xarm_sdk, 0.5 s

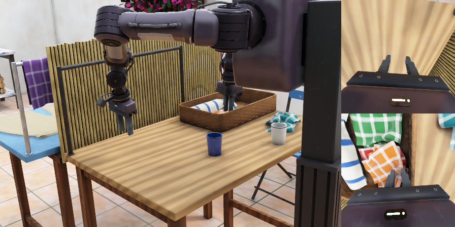R 436 -354 79, 8 -1 -100, -99 13 -8, 17. L 564 148 113, 7 -15 -99, 99 -13 9, 42. Camera -448 1068 583, 62 -72 -29, -77 -64 -5
right.set_servo_cartesian([435.5, -353.7, 78.5, -175.5, 0.3, -97.7])
right.set_gripper_position(131)
left.set_servo_cartesian([564.2, 148.4, 112.5, 174.6, 7.9, 81.5])
left.set_gripper_position(322)

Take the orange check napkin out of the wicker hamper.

right.set_servo_cartesian([440.4, -355.8, 106.3, -174.0, 0.1, -96.9])
right.set_gripper_position(185)
left.set_servo_cartesian([564.1, 148.3, 112.6, 174.6, 7.9, 81.5])
